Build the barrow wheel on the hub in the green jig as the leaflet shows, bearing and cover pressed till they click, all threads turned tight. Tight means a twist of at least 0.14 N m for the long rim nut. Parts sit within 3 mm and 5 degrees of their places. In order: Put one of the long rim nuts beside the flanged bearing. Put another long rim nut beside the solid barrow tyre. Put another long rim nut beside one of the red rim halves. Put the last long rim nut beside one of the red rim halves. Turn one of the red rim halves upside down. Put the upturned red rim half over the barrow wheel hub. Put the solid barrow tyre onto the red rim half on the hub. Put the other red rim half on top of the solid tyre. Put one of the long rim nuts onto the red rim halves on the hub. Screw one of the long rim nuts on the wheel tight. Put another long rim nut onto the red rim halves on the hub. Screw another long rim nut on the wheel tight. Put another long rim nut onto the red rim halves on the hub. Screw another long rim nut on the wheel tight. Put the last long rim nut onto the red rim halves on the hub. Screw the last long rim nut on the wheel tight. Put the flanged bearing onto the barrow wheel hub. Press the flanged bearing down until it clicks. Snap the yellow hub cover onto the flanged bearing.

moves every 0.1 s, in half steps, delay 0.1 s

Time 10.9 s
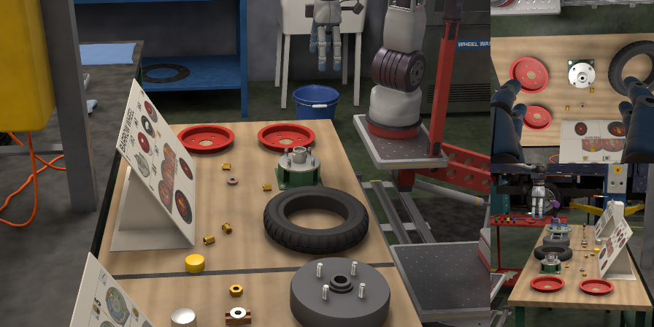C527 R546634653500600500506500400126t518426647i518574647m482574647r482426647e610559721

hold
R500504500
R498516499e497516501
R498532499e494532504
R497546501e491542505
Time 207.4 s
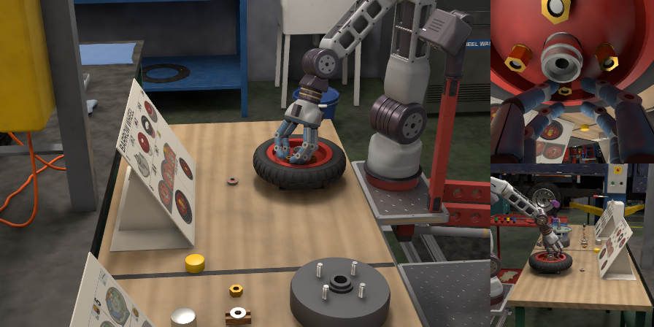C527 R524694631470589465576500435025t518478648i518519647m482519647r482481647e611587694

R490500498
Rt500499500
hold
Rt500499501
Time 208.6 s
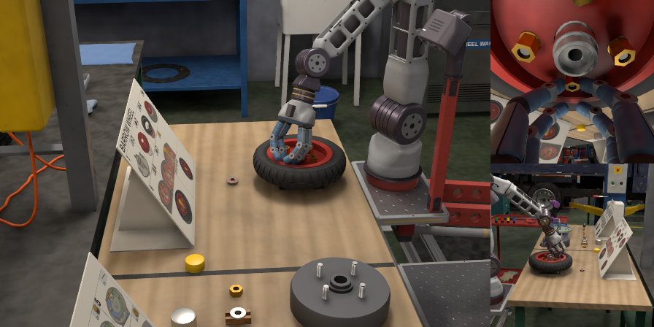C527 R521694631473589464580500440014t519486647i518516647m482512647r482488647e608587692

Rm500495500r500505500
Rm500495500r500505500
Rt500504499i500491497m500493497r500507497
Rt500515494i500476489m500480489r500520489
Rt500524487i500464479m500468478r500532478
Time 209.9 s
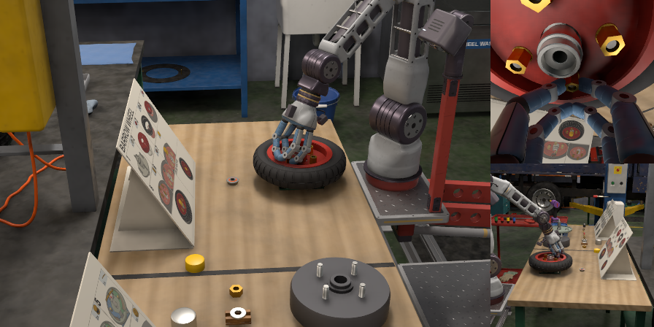C527 R520694632462589474556500417010t518487646i518513646m482505645r482495645e610587693

R499498502500538500500
R498498504500538500500
R498498504500538500500
R498498504500538500500
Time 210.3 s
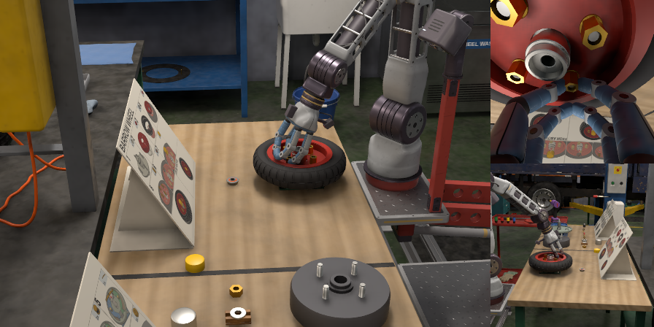C527 R520694632457589485533500405011t518487646i518513646m482505645r482495645e609587693

R498498504500536500500
R499498502500522500500
R499498502500510500500t502528484i499463477
hold
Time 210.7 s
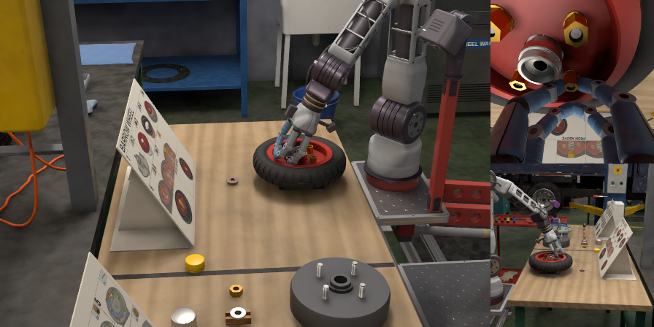C527 R520694633455589494514500401011t517486646i518513646m482505645r482495645e607587691

hold
Rt501521489i499471484m500473483r500527483
Rt500508497i500489496m500490495r500510495
Rt500499500i500500501m500500501r500500501
Ri500501500m500501500r500499500
Rt500499500
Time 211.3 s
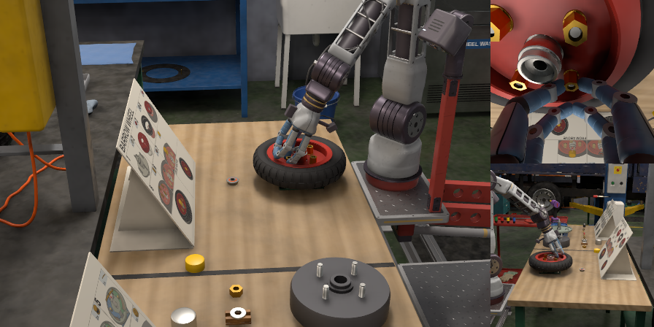C527 R520694633455589494513500401012t517486647i518514646m482505645r482495645e607587691

Rt500499500m500500499r500500499
Rt500497499i500501499m500502499r500498499
Rt501494500i500504499m500507500r500493500
Rt501496500i500505499m500510501r500490501
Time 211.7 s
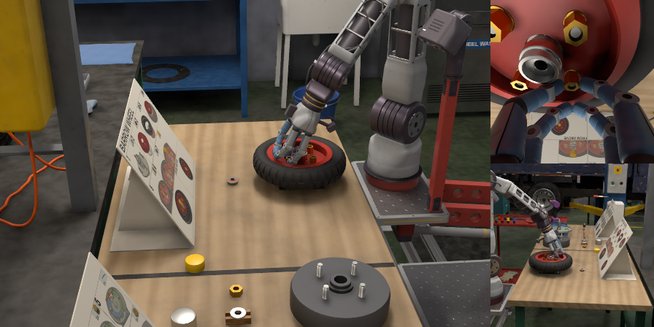C527 R520694633455589494513500401018t517483646i518517647m482508645r482492645e607587691

Ri500503500m500509501r500491501
Rt501501500m500506501r500494501
hold
Rm500502500r500498500
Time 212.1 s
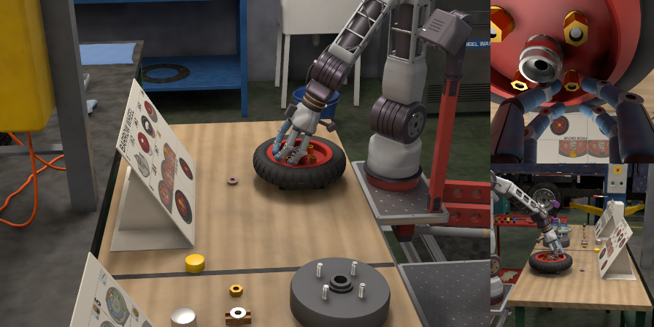C527 R520694633455589494513500401023t518480647i518519646m482518646r482482646e607587691

Rt500501500i500502501
Rm500501500
R500496500
R498476499
R489456500500500496500t500498500i500504500m500502500r500498500
R462452503500502489500t500494500i500506500m500506500r500494500
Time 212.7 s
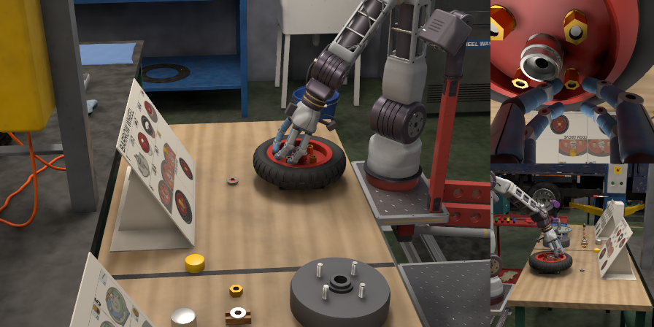C527 R520692633455589494513500401024t518481646i518520647m482519646r482481646e608587692

R429458504502502481500t500491500i500508500m500509500r500491500
R402474506503502477500t500490500i500508500m500510500r500490500
R386492508503504473500t500494500i500505500
R384524507504504471500t500497500
